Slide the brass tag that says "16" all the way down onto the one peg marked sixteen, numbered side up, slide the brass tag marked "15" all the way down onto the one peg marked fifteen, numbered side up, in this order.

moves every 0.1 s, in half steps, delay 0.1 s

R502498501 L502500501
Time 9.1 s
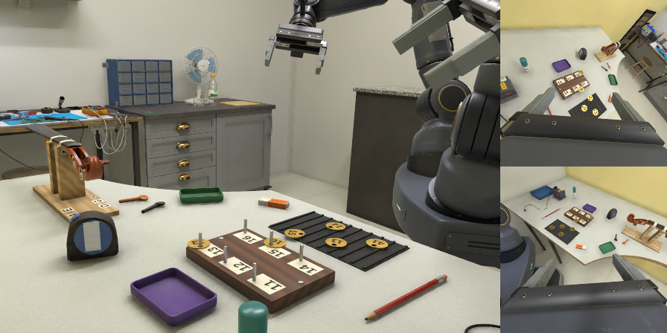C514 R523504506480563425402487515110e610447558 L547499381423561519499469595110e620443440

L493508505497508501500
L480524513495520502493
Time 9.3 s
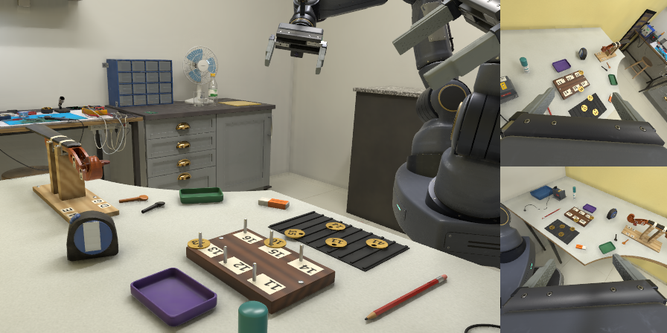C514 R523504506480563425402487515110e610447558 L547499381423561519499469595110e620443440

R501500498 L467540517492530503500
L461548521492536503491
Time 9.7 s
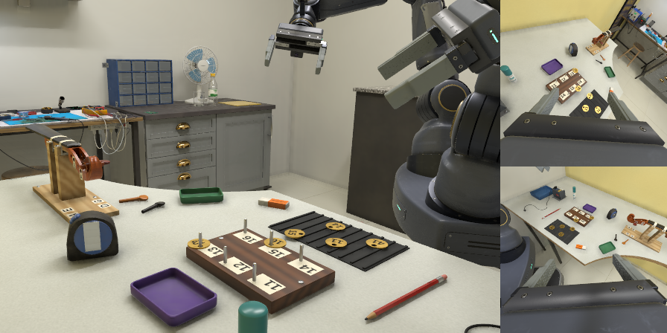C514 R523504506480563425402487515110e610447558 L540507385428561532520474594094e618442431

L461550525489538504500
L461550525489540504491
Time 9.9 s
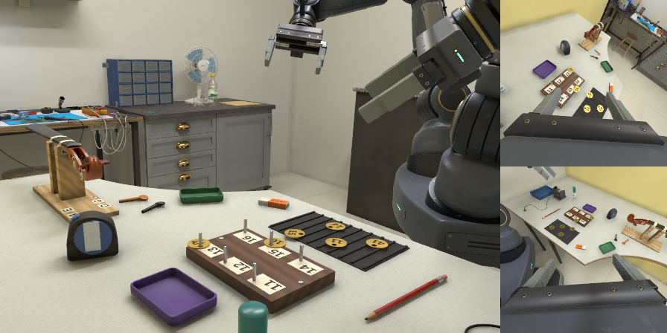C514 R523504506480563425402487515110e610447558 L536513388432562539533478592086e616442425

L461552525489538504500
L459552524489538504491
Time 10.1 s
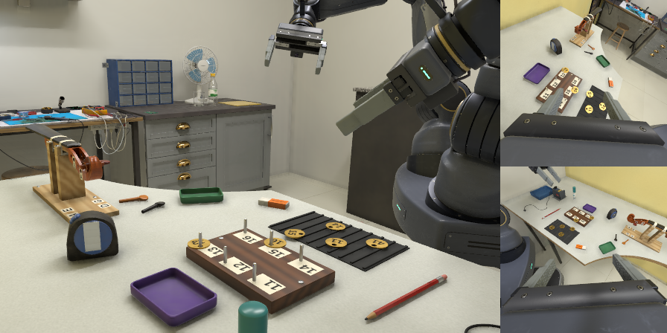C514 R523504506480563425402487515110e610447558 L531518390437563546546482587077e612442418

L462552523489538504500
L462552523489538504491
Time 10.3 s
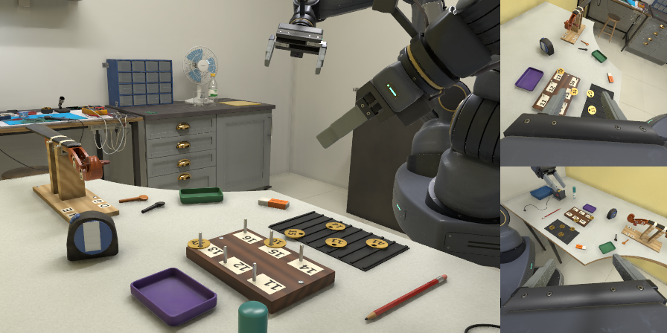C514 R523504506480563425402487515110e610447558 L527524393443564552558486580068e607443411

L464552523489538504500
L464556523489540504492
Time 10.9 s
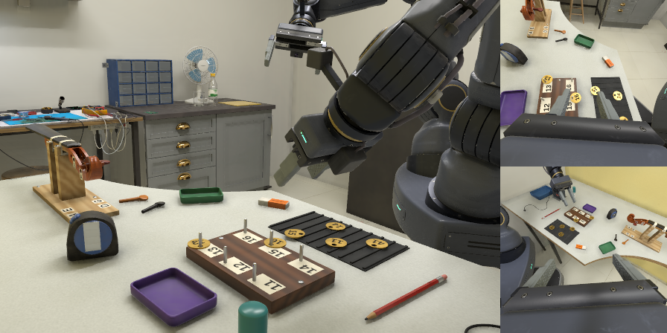C514 R523504506480563425402487515110e610447558 L516541400466569564586496551051e589450395

L476560517490534502500
L480556514493526501497
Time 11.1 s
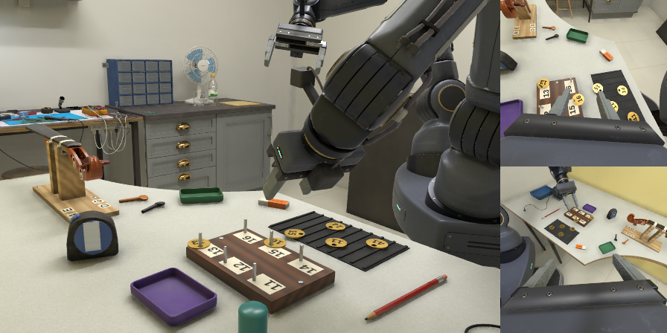C514 R523504506480563425402487515110e610447558 L513548401474571566592498539051e582453391

L484546510495514502497
L491532505497506501497
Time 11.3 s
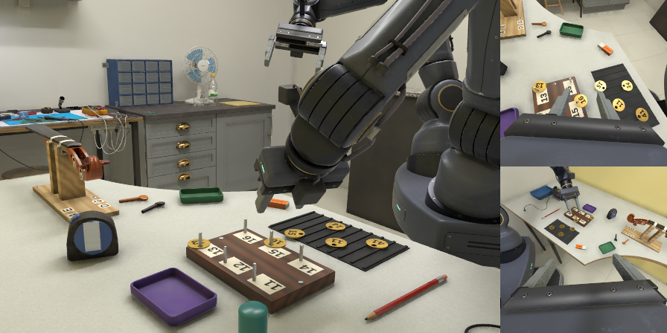C514 R523504506480563425402487515110e610447558 L511554403479572566595499531051e576457389

L498516504
L501506503
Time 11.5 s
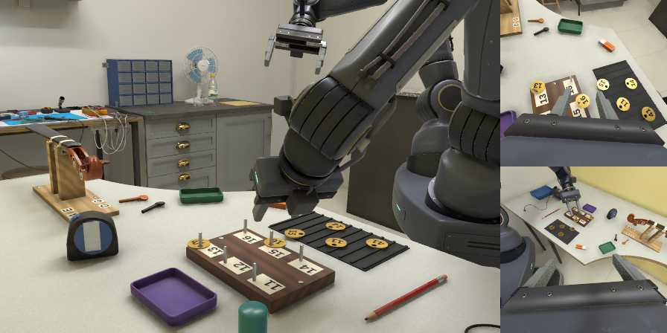C514 R523504506480563425402487515110e610447558 L510557403480573566596500529048e573459387

L502500501
hold
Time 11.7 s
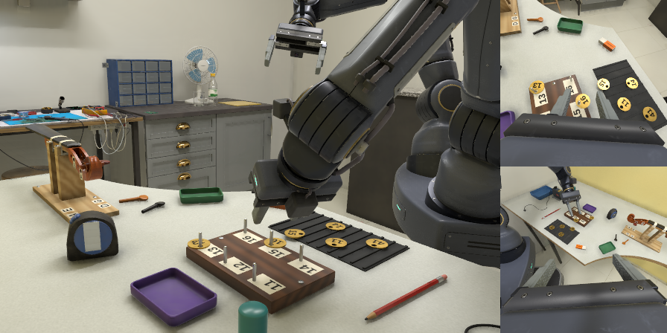C514 R523504506480563425402487515110e610447558 L510557403480573566596500529048e573460387

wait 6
L504496502
hold
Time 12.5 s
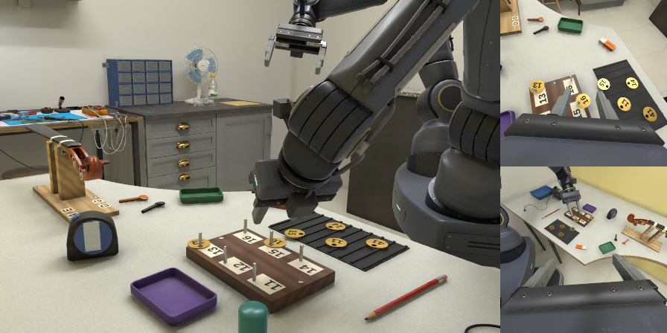C514 R523504506480563425402487515110e610447558 L510557403480573566596500529048e573460387

hold
hold
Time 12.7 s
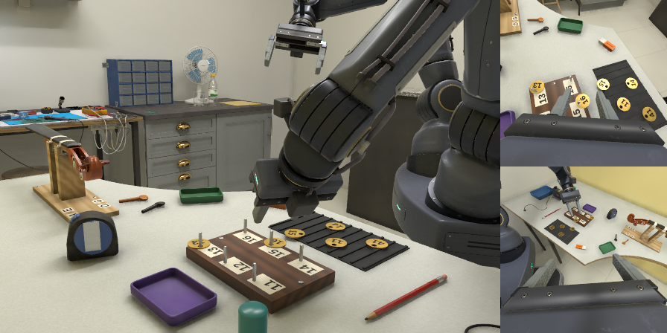C514 R523504506480563425402487515110e610447558 L510557403480573566596500529048e573459387

L503510504
L502520505501500503495
L502530505
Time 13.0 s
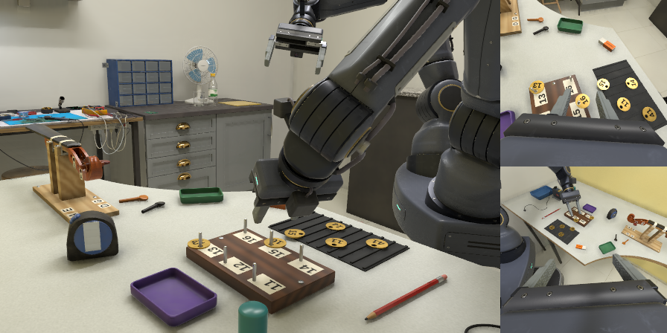C514 R523504506480563425402487515110e610447558 L510557403480573566596500529048e573460387

L503532504
L503528504e492514485
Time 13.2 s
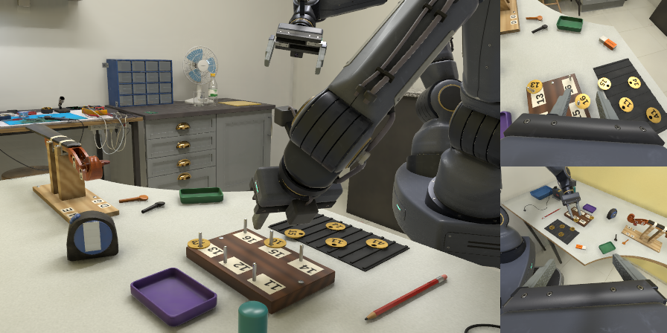C514 R523504506480563425402487515110e610447558 L510561404479572566596500529048e571461386

L501520503
L502514501
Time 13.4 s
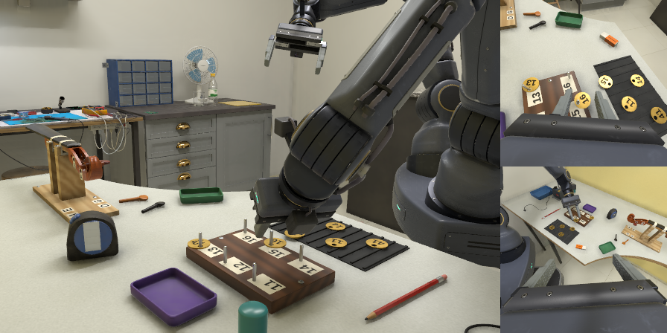C514 R523504506480563425402487515110e610447558 L510564404479572566596500529043e570463384

L502512501
hold
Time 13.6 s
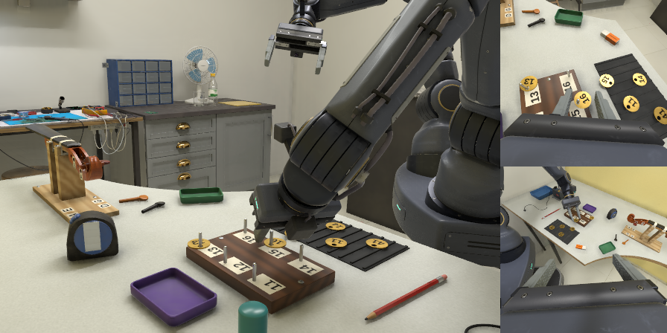C514 R523504505480563425402487515110e610447558 L510566404479572566596500529043e570464383

hold
hold
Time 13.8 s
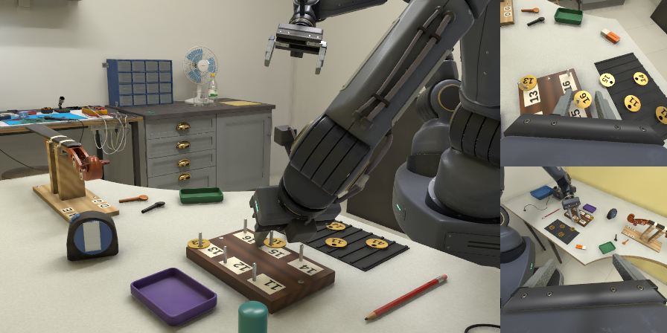C514 R523504506480563425402487515110e610447558 L510566404479572566596501529043e569464383

L502500501
L501498498498500499479
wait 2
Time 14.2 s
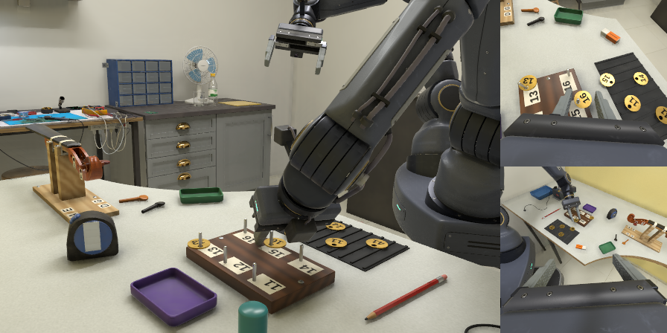C514 R523504506480563425402487515110e610447558 L510566404479573566596501529043e569464383

hold
R504498502
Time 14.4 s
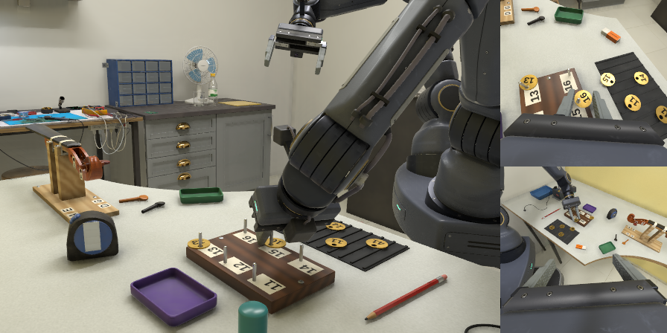C514 R523504506480563425402487515110e610447558 L510566404479573566596501529034e569464383

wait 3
L502488501
L504478502
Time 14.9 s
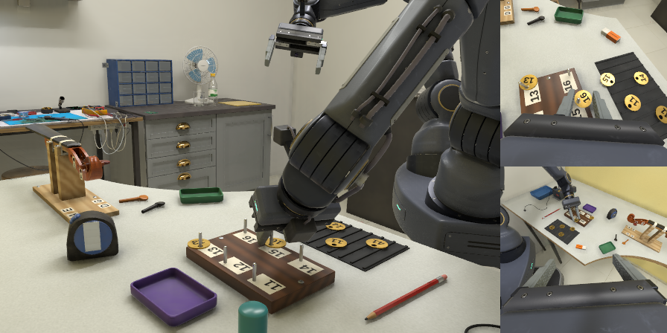C514 R523504506480563425402487515110e610447558 L510566404479573566596501529034e569464383

L504472502
L502470501
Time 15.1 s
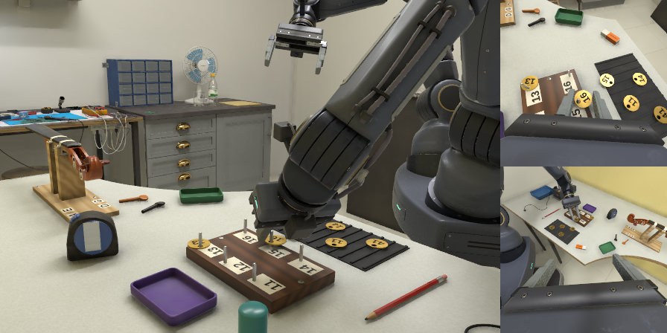C514 R523504506480563425402487515110e610447558 L510564404479573566596501529034e570463384

L502468501
L502468501
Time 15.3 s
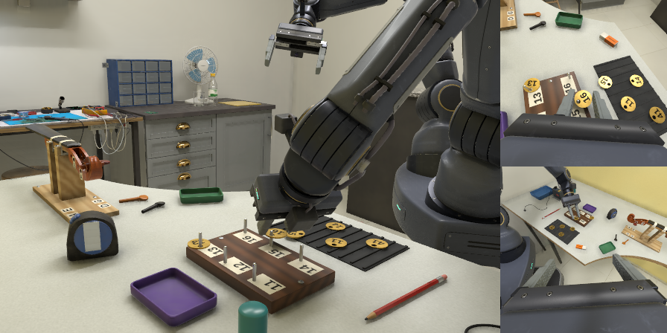C514 R523504506480563425402487515110e610447558 L510562404479573566596501529034e572461385

L496468507502502501500
L488470516503506499500
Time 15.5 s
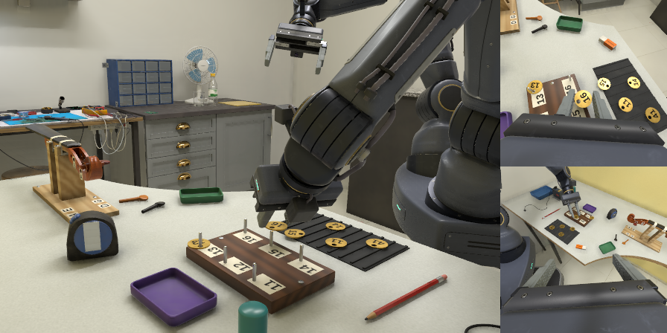C514 R523504506480563425402487515110e610447558 L510558404479573565596501529034e573460386

L475480532500510500500
L467492544500512500500
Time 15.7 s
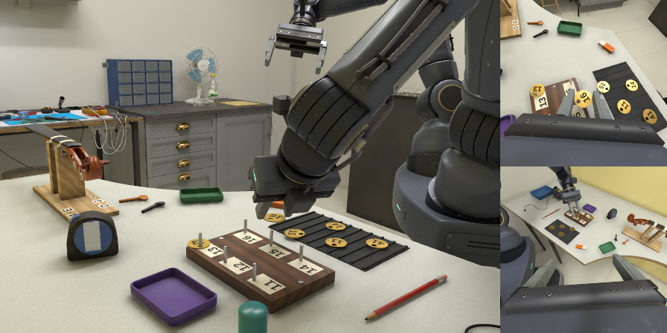C514 R523504506480563425402487515110e610447558 L509555405481572566596500528034e573459387

L464500547500512500500
L470508539500510500500
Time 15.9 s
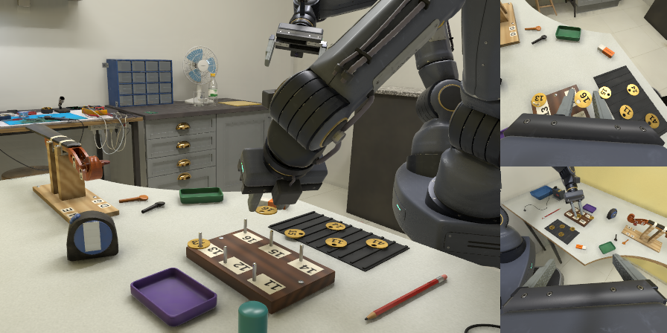C514 R523504506480563425402487515110e610447558 L505554409484572567597500523034e571460388

L480512526
L490514515499504502500
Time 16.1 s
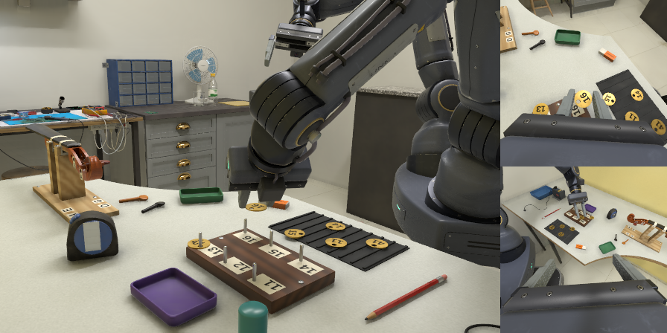C514 R523504506480563425402487515110e610447558 L502555413487572568598500520034e568462388

hold
L501502503
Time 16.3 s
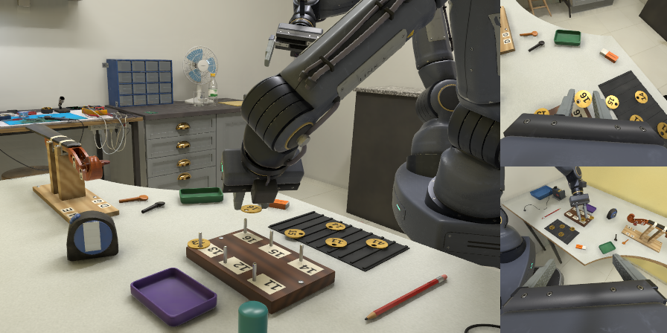C514 R523504506480563425402487515110e610447558 L500557415487572568598500519034e566463388

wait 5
L502502501
L502504501
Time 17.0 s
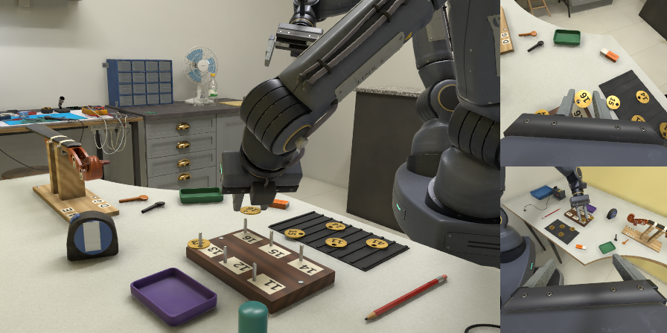C514 R523504506480563425402487515110e610447558 L500557415487572568598500518034e565463388

L503508499
L503508499
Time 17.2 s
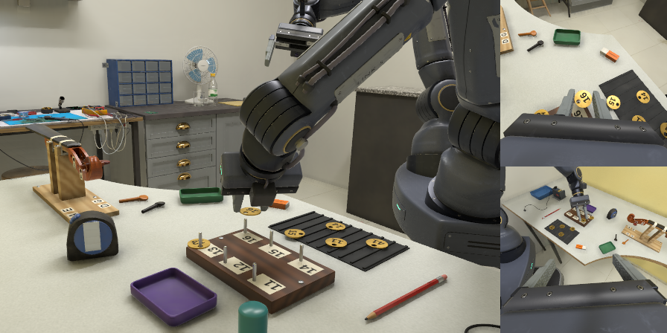C514 R523504506480563425402487515110e610447558 L500558415487572568598500518034e565463387

L502510501
L502512501
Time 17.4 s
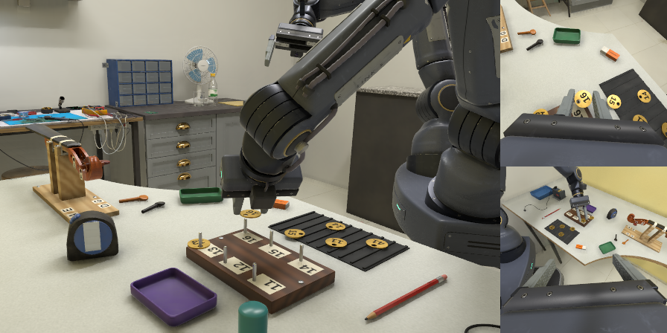C514 R523504506480563425402487515110e610447558 L500559415487572568598501518034e565464387

L502516501
L502518501
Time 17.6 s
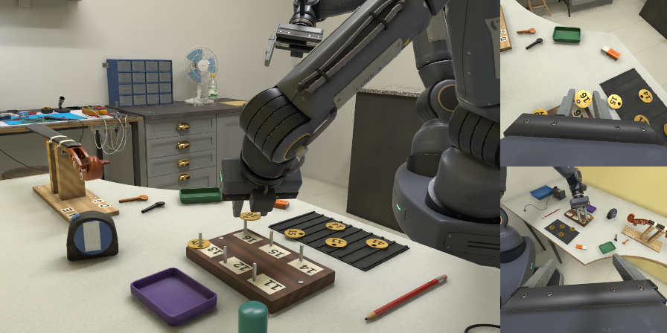C514 R523504506480563425402487515110e610447558 L500560415487572568598500518034e564464387

L502520501
L502520501
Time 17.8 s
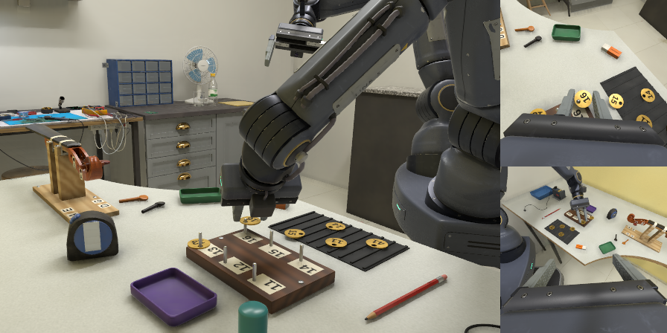C514 R523504506480563425402487515110e610447558 L500562415487572568598500518034e563465386

L502516501
L502510501
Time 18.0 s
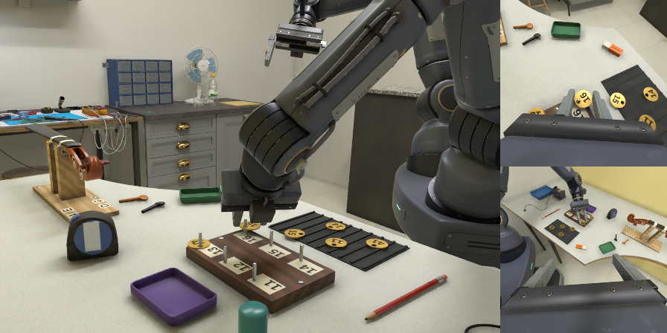C514 R523504506480563425402487515110e610447558 L500565415487572568598500518034e562466386

hold
hold
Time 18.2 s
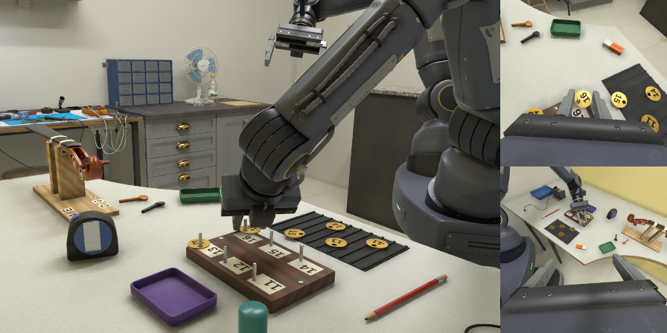C514 R523504506480563425402487515110e610447558 L500566415487572568598500518034e562467386

hold
L503498499500500500515
hold
L502498501
